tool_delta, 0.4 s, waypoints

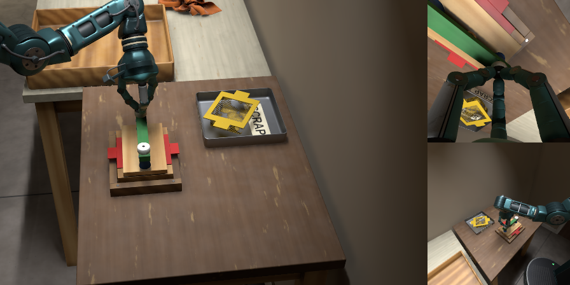R -161 928 1251, 1 100 1, -32 0 95, 9, tips 0 -15 153, 10 6 152, -11 6 152. Base. Camera 1061, 1 64 77, 100 -2 0

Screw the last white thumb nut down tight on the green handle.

R501501497500501491506t500502499i506503503m496502503 B500500500
